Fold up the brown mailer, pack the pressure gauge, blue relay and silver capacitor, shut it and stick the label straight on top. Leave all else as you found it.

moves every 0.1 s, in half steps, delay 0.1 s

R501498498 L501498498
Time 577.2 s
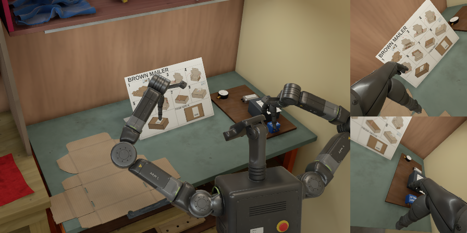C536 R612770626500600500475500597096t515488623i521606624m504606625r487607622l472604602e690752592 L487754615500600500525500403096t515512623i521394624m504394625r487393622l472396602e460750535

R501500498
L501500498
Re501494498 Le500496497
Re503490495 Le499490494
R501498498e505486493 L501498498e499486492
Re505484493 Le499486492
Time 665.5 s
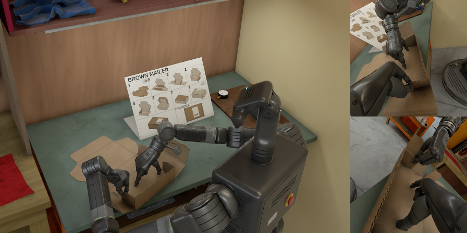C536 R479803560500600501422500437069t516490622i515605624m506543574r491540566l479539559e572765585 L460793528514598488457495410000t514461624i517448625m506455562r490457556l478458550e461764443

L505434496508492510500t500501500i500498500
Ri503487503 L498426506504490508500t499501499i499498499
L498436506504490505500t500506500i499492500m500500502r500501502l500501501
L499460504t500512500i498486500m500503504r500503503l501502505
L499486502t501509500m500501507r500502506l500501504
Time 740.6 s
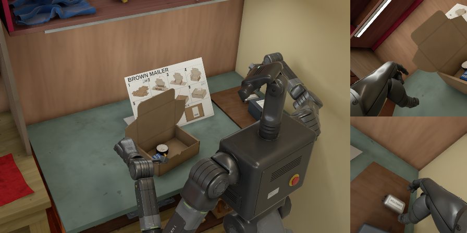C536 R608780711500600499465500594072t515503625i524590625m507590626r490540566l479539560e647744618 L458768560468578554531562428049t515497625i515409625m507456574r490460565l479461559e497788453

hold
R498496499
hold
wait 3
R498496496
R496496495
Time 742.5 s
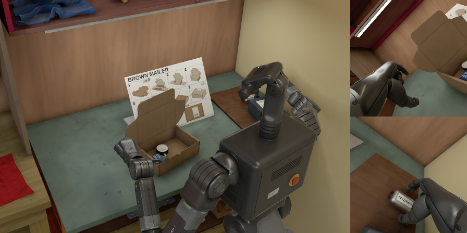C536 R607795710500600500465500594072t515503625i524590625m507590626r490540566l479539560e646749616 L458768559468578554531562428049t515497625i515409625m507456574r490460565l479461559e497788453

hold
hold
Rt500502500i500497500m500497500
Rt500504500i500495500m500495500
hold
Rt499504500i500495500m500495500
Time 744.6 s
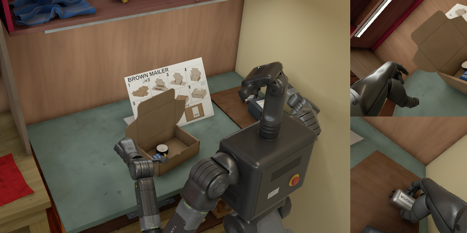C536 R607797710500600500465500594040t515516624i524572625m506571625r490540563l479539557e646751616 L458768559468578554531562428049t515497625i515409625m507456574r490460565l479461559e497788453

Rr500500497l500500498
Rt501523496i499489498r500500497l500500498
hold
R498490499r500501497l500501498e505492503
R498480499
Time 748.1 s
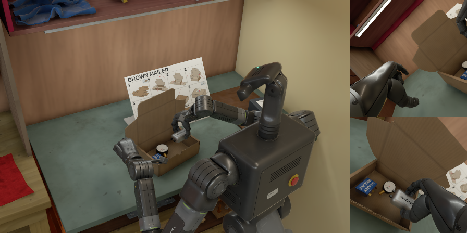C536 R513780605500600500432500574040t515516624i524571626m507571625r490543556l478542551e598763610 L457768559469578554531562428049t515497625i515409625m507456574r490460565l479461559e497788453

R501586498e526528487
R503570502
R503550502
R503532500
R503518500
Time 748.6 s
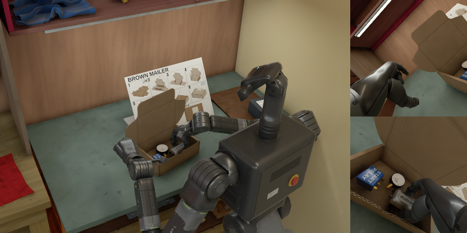C536 R512798604500600500432500574040t516516624i524571626m507571625r490543556l478542551e603770606 L458768559469578554531562428049t515497625i515409625m507456574r490460565l479461559e497788453

hold
hold
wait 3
R503498502t501523495m499489497
hold
R503498502
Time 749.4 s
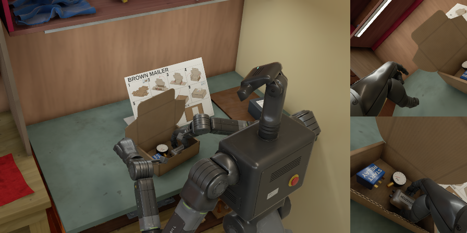C536 R513800604500600500432500574040t515516624i524571626m506571626r490543556l478542551e604771605 L458768559469578554531562428049t515497625i515409625m507456574r490460565l479461559e497788453

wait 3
R502500501t500513498i499493498m500494498
Rt500501500i500499500m500499500
Rt500499500i500501500m500501500
Rt500499500i500502500m500502500
Rt500499500i500502500m500502500
Rt500498500i500503500m500503500
Rt500493500i500509500m500509500r500498502l500499501
Rt500494500i500509500m500509500r500498506l501498505
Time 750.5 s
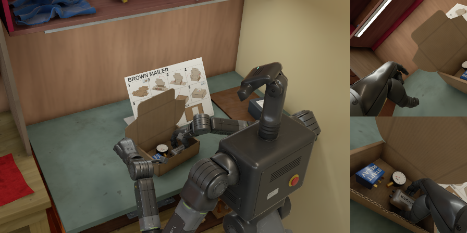C536 R513800604500600500432500574047t515513624i524575626m506575626r490543556l478542551e605771605 L458768559469578554531562428049t515497625i515409625m507456574r490460565l479461559e497788453

Rt500498500r500500505l500499504
Rr500500503l501499503
R503486500t500502500r500500502l501498503
R503464500r500500502l501498503
R502440501r500501503
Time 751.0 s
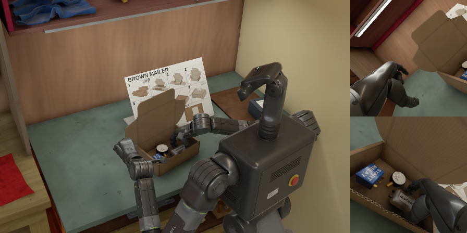C536 R513798604500600500432500574058t515510625i524583626m506583626r490541562l479539556e605771605 L458768559469578554531562428049t515497625i515409625m507456574r490460565l479461559e497788453

R500422500r500500502l500500502
R504414501505498503500r500500502
R509410504514492515500l500501501e506470523
R526414516523486523500r500499501e543472530
R548424536527482528500r500499501e584478534
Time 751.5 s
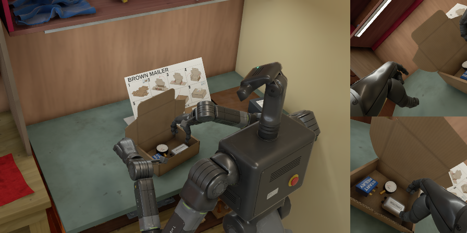C536 R514779605493600506430491571057t515511625i524583626m506583626r490541565l478539559e602765609 L457768559469578554531562428049t515497625i515409625m507456574r490460565l479461559e497788453

R572444558527482528500e626482529
R588468576527482528500e667482516
R595484584527484528500e688472497
R595494584527484528500
R590496577527484528500
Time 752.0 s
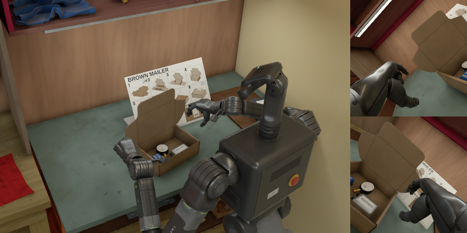C536 R532769622468591526427459554058t515511625i524583626m506583626r490540566l478539559e634760614 L458768559469578554531562428049t515497625i515409625m507456574r490460565l479461559e497788453

R580498571527482528500
R561498552522484525500
R532498527512490514500
hold
hold
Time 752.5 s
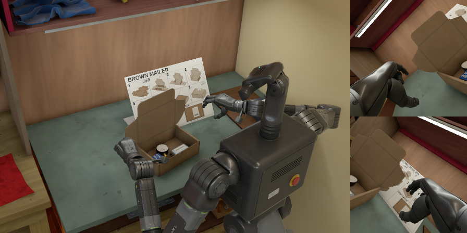C536 R546768635449578536431438537058t515511625i524583626m506583626r490540566l478539559e666749605 L458768559468578554531562428049t515497625i515409625m507456574r490460565l479461559e497788453

hold
hold
hold
R498500499
R496500499
hold
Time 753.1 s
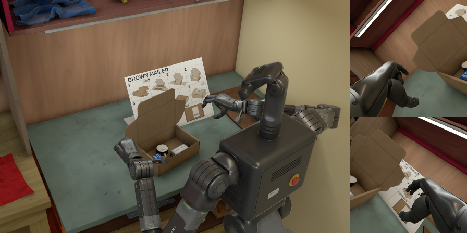C536 R546768635449578536431438537058t515511625i524583626m506583626r490540566l478539559e666749605 L458768559468578554531562428049t515497625i515409625m507456574r490460565l479461559e497788453

hold
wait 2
Lt500502500i501498500m499500504r500500501
Lt500506500i502493500m499499519r500502511l500500502
Lt500511499i504491500m498480540r498492536l501501523
Lt500512499i505490500m498450545r496458554l498479545
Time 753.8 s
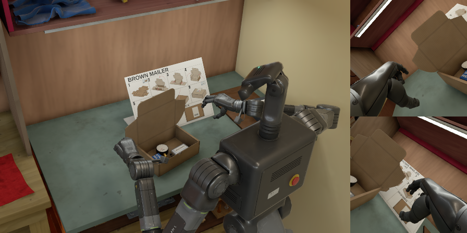C536 R546768635449578536431438537058t515511625i524583626m506583626r490540566l478539559e666749605 L458768559468578554531562428055t515501625i516405626m506457586r491462572l479461561e497788453

Lt500509498i504492499m499441530r497440544l492444542
Li502495499m500463512r498445519l492439520
Lm500481500r501474501l496461500
Lm500492499r501486497l500484495
Lm500494499
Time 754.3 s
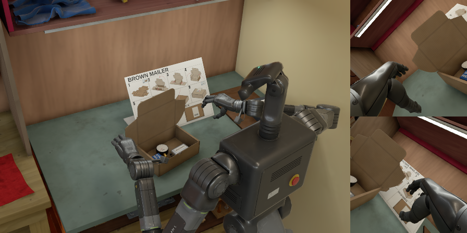C536 R546768635449578536431438537058t515511625i524583626m506583626r490540566l478539559e666749605 L458768559468578554531562428096t515512623i521395624m504398626r487399623l472403606e497788453

Lr500495499l500495497e492496494
Ll500496498e474478477
Le455462464
Le448450459
Le449446462
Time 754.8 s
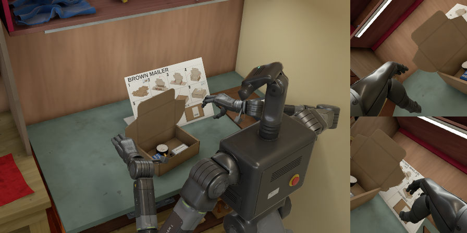C536 R546768635449578536431438537058t515511625i524583626m506583626r490540566l478539559e666749605 L458768559468578554531562428096t515512623i521395624m504394625r487393621l472395602e493784449

Le451444466
R500500500 Le453444470
Le465458480
hold
hold
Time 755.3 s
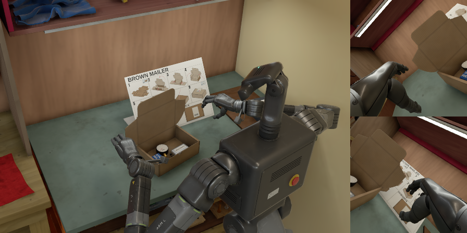C536 R546768635449578536431438537058t515511625i524583626m506583626r490540566l478539559e666749605 L458768559468578554531562428096t515512623i521395624m504394625r487393621l472395602e481771441

hold
R477490516499506509500t500499500i500501500m500501500 L488490524508494499500t500496501i500501500m500502500r500501500l500501501
R451480532499514516500t500493500i500507500m500507500 L477480547518486495500t500489502i500506501m500507500r500507500l500505503
R429474546498518520500t500492500 L467474568521482495500i500511501m500513500r500512500l500509505
R420472552497518522500e405564510 L461472577521482495500t500492501i500512501m500513500r500512500
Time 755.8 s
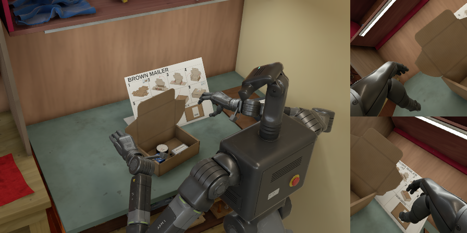C536 R540765639446575538438434542065t515507625i524587626m506587626r490540566l478539559e661754606 L455765565467575558536567435092t515505624i521399625m504398625r488398622l472398604e482775447

R417470552497518522500e399558508 L461472580522482496500t500495500i500505500m500505500r500505500
R418470548497518522500e396552503 L463472577522482496500t500496500i500504500m500504500r500504500l500503501
R426472543498518523500 L468472570522482496500t500496500i500501500m500501500l500503501
R440476536498518520500i500501500 L474474558519484497500t500499500m500502500l501500500
R465486522498512513500 L486486534514490498500t500496500i500501500r500501500l500501501
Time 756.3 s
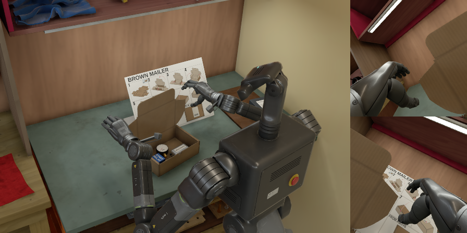C536 R520758651439565545458425551072t515503625i524590626m506590626r490540566l478539559e637768607 L446758584460565565548575454074t515497624i521409626m504408625r488408622l472407608e488786474

Lt500501500
L498496499502498501500t500501500
hold
hold
R500498500
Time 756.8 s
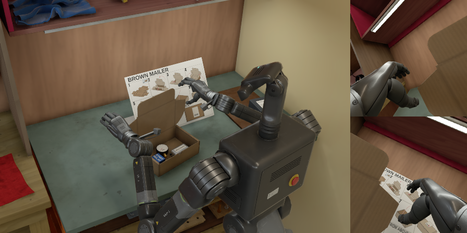C536 R517757653438563547463424553073t515503625i524591626m506590626r490540566l478539559e630772606 L444757587458563566550576459073t515497625i521409626m504409625r488408622l472407608e491788481

R498498499 L503498500
R489496488 L514498508
R486498475 L525498513
R495498462 L536498501
R512498455 L543498484
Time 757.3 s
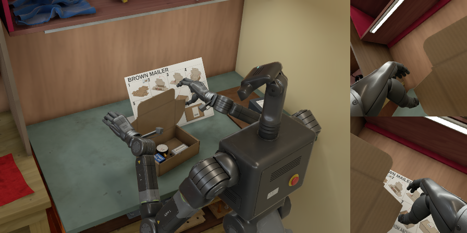C536 R515757651438563547463424553073t515503625i524591626m506590626r490540566l478539559e628773605 L447757589458563566550576459073t515497625i521409626m504409625r488408622l472407608e493789483

R521496449 L552498475t501500500
R519496445498498503500e519510487 L557496478502502497500
R507494449479488512500t505500500m500501499 L551494489509510477500t506501500
R495494455455478522500t510500501 L543494501519520452500e497498493
R485500462431474530500t517500502 L535502512525526430500t515500501e492496497
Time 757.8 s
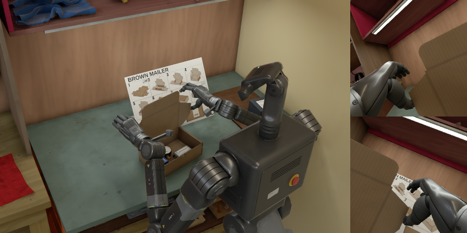C536 R518757640434564540464426557072t502503623i524591626m506590625r490540566l478539559e632775602 L458757585466564569554573459073t503497623i521409626m504409625r488408622l472407608e498792480

R478514472419474529500t517500501 L525514520526526418500t513500501e493498503
R465520480419472522500t512500500 L520520531516528418500t511499501
R457518482429470511500t505502500i500498500m500497501 L520518541506530429500t505496501i500502500m500503500r500503500l500506501
R456508486449470503500t499505500i500496500m500495500 L516506543501528450500t501494500i500504500m500505500r500505500l500508501
R461498490468474500500t497506500m500495500 L513498541498524467500t498495500i500504500m500505500r500505500l500507501
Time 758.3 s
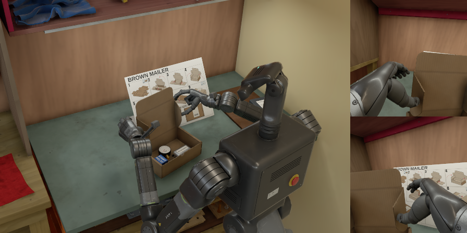C536 R510760631420558483456465583071t518503624i524590626m506589625r490540566l478539559e633770607 L467760592524558578579535449070t517496625i521410626m504411625r488410621l472411609e494790481

R469494493486484500500t498505500i500496500m500495500 L510496531499516484500t499496500i500504500m500505500r500505500l500505500
R476496493t500505500i500496500m500495500 L508498523t500495500i500504500m500505500r500505500l500505500
R481500492t501505500i500496500m500495500 L509498516i500504500m500505500r500505500l500505500
R485500494t501505500i500495500m500495500 L505498513t501496500i500504500m500505500r500505500l500505500
R488500496t501505500i500495500m500495500 L505500511t502496500i500505500m500505500r500505500l500505500
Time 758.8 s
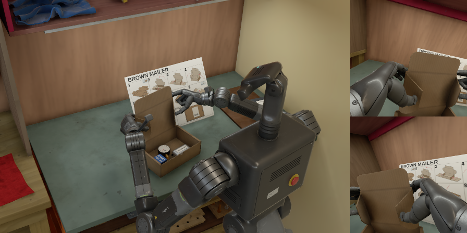C536 R503760629423556469448473581057t514510624i524583626m506581625r490540566l478539559e627765612 L470760599537556574577527442057t513490624i521417626m504418625r488418621l472421609e489787487

R490500498t501505500i500495500m500495500 L503500509t502495500i500505500m500505500r500505500l500505500
R491500499i500495500m500495500 L501500508t502495500i500505500m500505500r500505500l500505500
R493500500t502499500i500495500m500495500 L500500507t502495500i500505500m500505500r500505500l501505500
Ri500499500m500495500 L499500504t502501500i500505500m500505500r500505500l501505500
R497500498m500495500 L500500503i500506500m500505500r500505500l500505500
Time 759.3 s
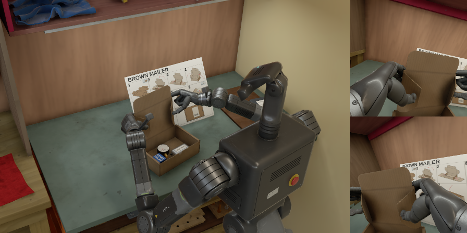C536 R501760630423556470448473581046t513514624i524576626m506573625r490540566l478539559e625766611 L470760601537555575577527442044t513484624i521424626m504426625r488426622l472429609e490787489

Rm500495500 L503500500i500506500m500505500r500505500l500505500
R502500494m500495500 L505500496i500506500m500505500r500505500l500505500
R505500493m500495500 L506500495i500506500m500505500r500505500l500505500
R506500492m500495500 L506500495i500506500m500505500r500505500l500505500
R505500493m500495500 L508500496i500506500m500505500r500505500l500505500
